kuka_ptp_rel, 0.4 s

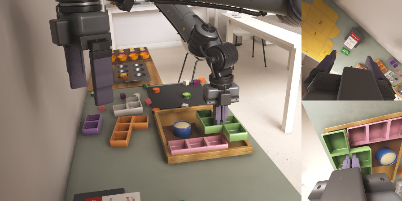R joints 6 18 -105 82 -3 -63 33, -10 -26 64, 0 0 -100, 96 -27 0, 8. L joints -1 12 -24 114 25 -108 13, 394 187 337, 5 4 -100, 22 -98 -3, 94. Torso joints 753. Base. Camera 462 658 517, -32 -86 -41, -93 37 -7

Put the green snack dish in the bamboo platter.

R: PTP_REL {A1 -0.24, A2 -0.84, A3 0.03, A4 -2.39, A5 0.16, A6 1.52, A7 -0.13}
R: GRIP(4.8)
